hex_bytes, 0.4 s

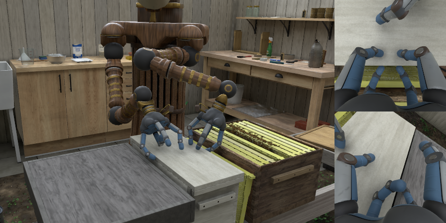R 4 542 1241, 38 71 -59, -92 24 -31, 105, tips 0 -69 179, 110 0 179, -5 55 178, 26 0 114. L 157 553 1338, -43 87 -26, -89 -35 30, 57, tips 0 40 179, 40 0 179, 3 -37 178, -36 3 179. Camera 1319, 1 28 96, 100 -2 0

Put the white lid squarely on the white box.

9648056B28027FF7FD7E58008008008008008007F77EA7FC8008008008488436578018017FDB268008008008008008007E77C780D7CF7C4801
